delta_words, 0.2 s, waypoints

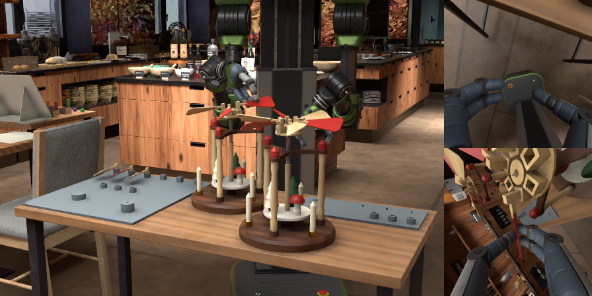R 98 234 1801, 53 60 -60, -15 76 63, 0, tips 0 -8 144, 12 5 146, -12 6 146. L 309 430 2022, -9 99 -14, -96 -4 29, 40, tips 0 29 129, 12 -28 131, -12 -28 130. Base. Camera 539, 0 21 98, 100 1 0

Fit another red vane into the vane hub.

R right 5 down 1 near 11 cw 8t500515493i500485492m500489495 L right 0 tipaway 0 open 1t500500500i500500500m500500500 B500500500
